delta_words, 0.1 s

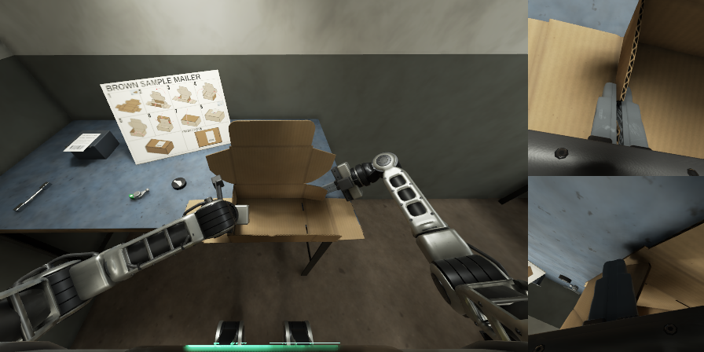R 189 491 359, -74 67 5, 44 54 -72, 0. L -95 489 279, 0 84 54, 100 0 1, 2. Base. Head 0 49. Camera 519, 0 75 66, 100 0 0

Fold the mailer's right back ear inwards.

R left 1 near 21 tipaway 9 cw 3 tipright 2 open 1 L down 6 near 1 tipaway 0 close 2 E501500
